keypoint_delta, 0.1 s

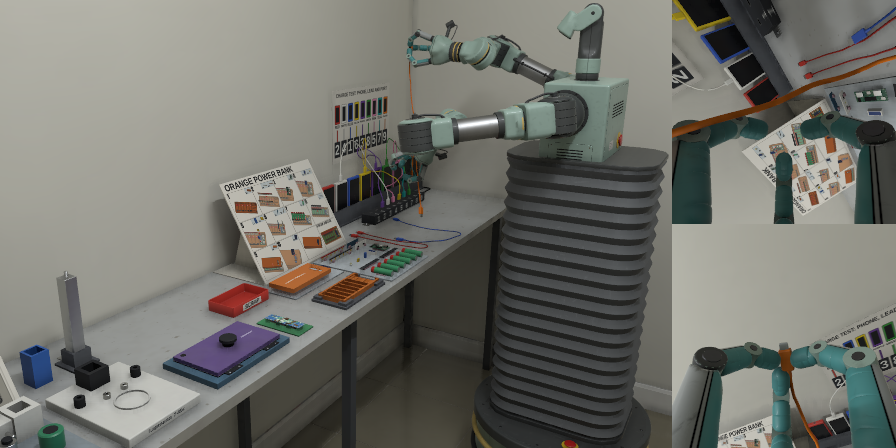R 230 68 2141, -84 -7 54, 22 87 45, 11, tips 0 -13 132, 13 8 133, -12 3 131. L 197 441 2021, -61 68 40, 58 73 -37, 36, tips 0 26 133, 22 -13 133, -23 -13 133. Base. Camera 679, 0 29 96, 100 0 0

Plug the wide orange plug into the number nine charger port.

R500500500502510505498491495t500506496i488493493m510498494 L500500499t500500500i500500500m500500500 B500500500
